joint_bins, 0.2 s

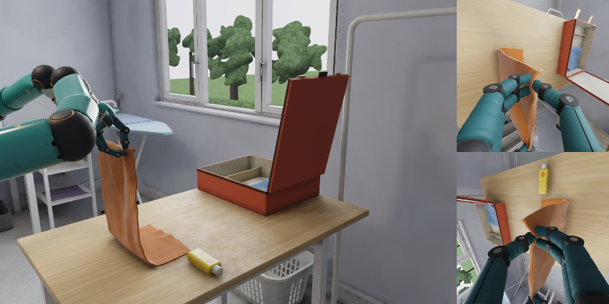R joints 99 48 -59 100 -110 95 69, 546 -84 375, 57 0 -82, -82 -2 -57, 0, tips 0 -4 146, 12 10 145, -12 11 146. L joints 94 49 -53 101 -113 98 65, 551 108 377, 57 1 -82, 82 -3 57, 0, tips 0 6 146, 12 -9 146, -12 -10 146. Torso joints 487. Base. Camera 97 -1058 624, 63 74 -25, 76 -65 -1

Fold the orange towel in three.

122 130 129 140 135 132 137 0 128 128 128 128 128 128 128 128 128 122 130 129 141 136 133 137 0 128 128 128 128 128 128 128 128 128 128 128 128 128
